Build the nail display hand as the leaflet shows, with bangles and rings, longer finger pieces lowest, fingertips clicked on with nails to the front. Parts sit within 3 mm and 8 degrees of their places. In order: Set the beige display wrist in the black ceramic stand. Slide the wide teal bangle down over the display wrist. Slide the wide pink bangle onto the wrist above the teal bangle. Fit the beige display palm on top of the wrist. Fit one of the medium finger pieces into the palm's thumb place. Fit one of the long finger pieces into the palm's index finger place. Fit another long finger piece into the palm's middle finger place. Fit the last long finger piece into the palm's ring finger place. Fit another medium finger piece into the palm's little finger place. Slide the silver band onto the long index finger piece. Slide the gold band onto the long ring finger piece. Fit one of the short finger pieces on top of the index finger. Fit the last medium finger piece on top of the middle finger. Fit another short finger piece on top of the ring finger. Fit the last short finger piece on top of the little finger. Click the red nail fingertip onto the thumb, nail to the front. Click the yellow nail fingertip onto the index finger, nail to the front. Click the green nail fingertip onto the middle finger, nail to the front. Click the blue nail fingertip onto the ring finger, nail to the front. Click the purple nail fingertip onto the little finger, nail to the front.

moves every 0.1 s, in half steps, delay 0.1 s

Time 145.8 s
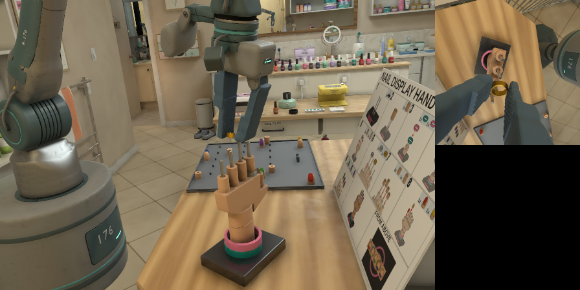C519 R500547389486598513426481565023e431458427

R491544495
R496538501
R498526502
R498512502
hold
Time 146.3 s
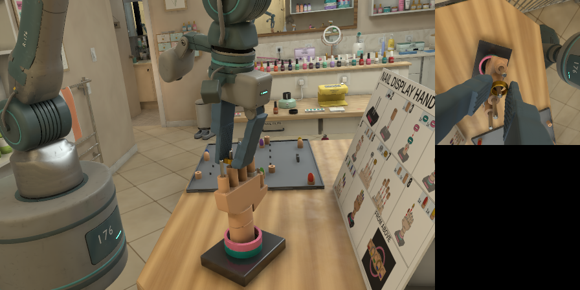C519 R499557387485598513426480565023e432459425

hold
hold
hold
R498500502
hold
R498504502
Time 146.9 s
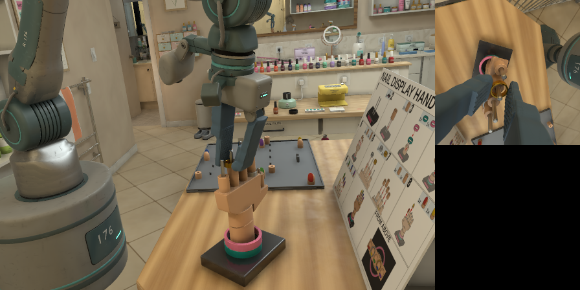C519 R499558387486598513426481565023e433460425

R498506502
R498508502
R498510502
R498510502
hold
